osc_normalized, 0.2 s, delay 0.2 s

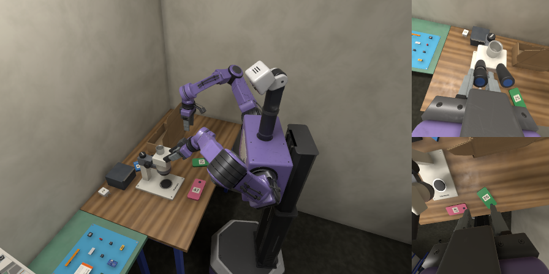R 409 -240 287, 1 0 -100, -29 -96 0, 45. L 447 8 298, 68 -20 -70, -28 -96 -1, 30. Base. Camera 262 822 1084, 4 -77 -63, -100 -6 2

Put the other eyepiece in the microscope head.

[0.000, 0.000, 0.000, 0.000, 0.000, 0.000, 0.04, 0.022, -0.006, -0.022, 0.000, 0.000, 0.000, 0.56, 0.000, 0.000, 0.000]
